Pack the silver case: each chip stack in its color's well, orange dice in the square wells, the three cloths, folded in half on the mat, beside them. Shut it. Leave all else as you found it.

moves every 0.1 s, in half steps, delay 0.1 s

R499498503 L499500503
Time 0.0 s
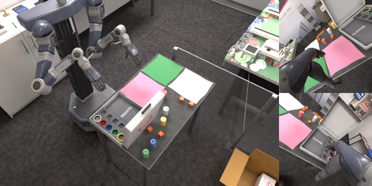C553 R425768472500600500575500434096t515488623i521606624m504606625r487607622l472604602e343749452 L480774527500600500425500566096t515512623i521394624m504394625r487393622l472396602e407774554

hold
Ri501500500r500489501l500498501
Ri502500500m501500500r500458494l502476507
Ri502500500m502500500r502437467l506446496
Rm502500500r503449447l507439468
Rr502477457l505461455
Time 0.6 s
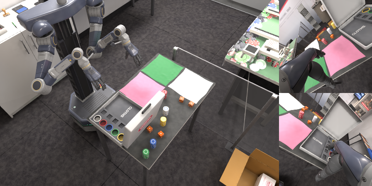C553 R425768472500600500575500434096t515488623i523605624m505606625r488563614l474577609e343749452 L480774527500600500425500566096t515512623i521394624m504394625r487393622l472396602e407774554

Rl501488464
Rr500500496l500500486
Rr500500498l501500497
Rr500500498l501500498 B503500500
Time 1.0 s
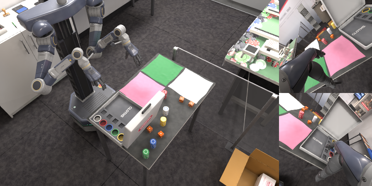C553 R425768472500600500575500434096t515488623i523606624m506606625r490540571l478538563e343749452 L480774527500600500425500566096t515512623i521394624m504394625r487393622l472396602e407774554

Rr500500498 B512500500
Rr500500498 B524500500
Rr500500498l500501499 B534500500
B542500500
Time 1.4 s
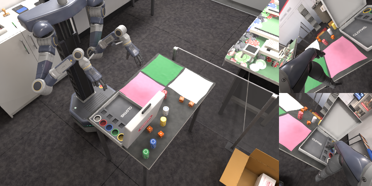C553 R428768470501600500575499434096t515488623i523606624m506606625r490540568l479538561e347749449 L483773524500600500425500566096t515512623i521394624m504394625r487393622l472396602e411774551

Rr500500498l500501499 B548500500
Rr500501499 B551500500
B551500500
B548500500
